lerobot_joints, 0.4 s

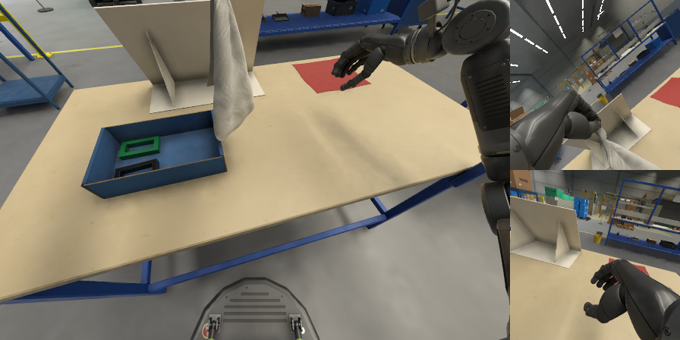R joints 86 45 -37 83 80 -69 22, 674 -231 141, 11 51 -85, 96 18 23, 39, tips 15 20 124, 21 74 125, 4 74 125, -13 74 122, -27 76 109. L joints 137 19 -69 94 54 -100 66, 568 34 380, 53 1 -85, -85 -3 -53, 0, tips 14 -44 124, 17 -52 126, 2 -48 125, -12 -47 121, -27 -49 110. Torso joints 117. Base. Head 0 39. Camera 215 -1 372, 57 0 -82, 0 -100 0
{"right_j1.pos": 86.3, "right_j2.pos": 45.5, "right_j3.pos": -37.5, "right_j4.pos": 83.3, "right_j5.pos": 80.3, "right_j6.pos": -69.1, "right_j7.pos": 22.1, "right_grip.pos": 40, "right_thumb_x.pos": 14.7, "right_thumb_y.pos": 20.1, "right_thumb_z.pos": 124.1, "right_index_x.pos": 21.3, "right_index_y.pos": 73.7, "right_index_z.pos": 125.4, "right_middle_x.pos": 3.8, "right_middle_y.pos": 73.9, "right_middle_z.pos": 125.2, "right_ring_x.pos": -12.7, "right_ring_y.pos": 74.4, "right_ring_z.pos": 121.8, "right_little_x.pos": -27.3, "right_little_y.pos": 76.4, "right_little_z.pos": 109.1, "left_j1.pos": 137.3, "left_j2.pos": 19.0, "left_j3.pos": -68.6, "left_j4.pos": 94.0, "left_j5.pos": 54.1, "left_j6.pos": -99.7, "left_j7.pos": 66.3, "left_grip.pos": 0, "left_thumb_x.pos": 13.7, "left_thumb_y.pos": -44.2, "left_thumb_z.pos": 123.9, "left_index_x.pos": 16.8, "left_index_y.pos": -52.4, "left_index_z.pos": 125.9, "left_middle_x.pos": 2.0, "left_middle_y.pos": -48.1, "left_middle_z.pos": 125.1, "left_ring_x.pos": -12.3, "left_ring_y.pos": -46.7, "left_ring_z.pos": 121.2, "left_little_x.pos": -27.2, "left_little_y.pos": -48.6, "left_little_z.pos": 109.5, "t1.pos": 117.4, "forward.pos": 0.0, "left.pos": 0.0, "turn_left.pos": 0.0, "pan.pos": 0.0, "tilt.pos": 39.1}

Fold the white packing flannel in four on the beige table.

{"right_j1.pos": 84.6, "right_j2.pos": 46.6, "right_j3.pos": -35.2, "right_j4.pos": 87.2, "right_j5.pos": 86.0, "right_j6.pos": -71.4, "right_j7.pos": 23.9, "right_grip.pos": 41, "right_thumb_x.pos": 14.8, "right_thumb_y.pos": 20.3, "right_thumb_z.pos": 124.2, "right_index_x.pos": 21.2, "right_index_y.pos": 73.7, "right_index_z.pos": 125.4, "right_middle_x.pos": 3.8, "right_middle_y.pos": 73.4, "right_middle_z.pos": 125.2, "right_ring_x.pos": -12.6, "right_ring_y.pos": 74.4, "right_ring_z.pos": 121.8, "right_little_x.pos": -27.4, "right_little_y.pos": 76.2, "right_little_z.pos": 109.1, "left_j1.pos": 136.9, "left_j2.pos": 11.5, "left_j3.pos": -71.0, "left_j4.pos": 89.9, "left_j5.pos": 47.7, "left_j6.pos": -96.6, "left_j7.pos": 69.1, "left_grip.pos": 0, "left_thumb_x.pos": 19.1, "left_thumb_y.pos": -71.2, "left_thumb_z.pos": 110.9, "left_index_x.pos": 19.7, "left_index_y.pos": -34.8, "left_index_z.pos": 118.7, "left_middle_x.pos": 5.0, "left_middle_y.pos": -40.6, "left_middle_z.pos": 121.6, "left_ring_x.pos": -12.4, "left_ring_y.pos": -46.8, "left_ring_z.pos": 121.3, "left_little_x.pos": -27.1, "left_little_y.pos": -48.5, "left_little_z.pos": 109.5, "t1.pos": 117.4, "forward.pos": 0.0, "left.pos": -0.1, "turn_left.pos": 0.0, "pan.pos": 0.0, "tilt.pos": 39.0}
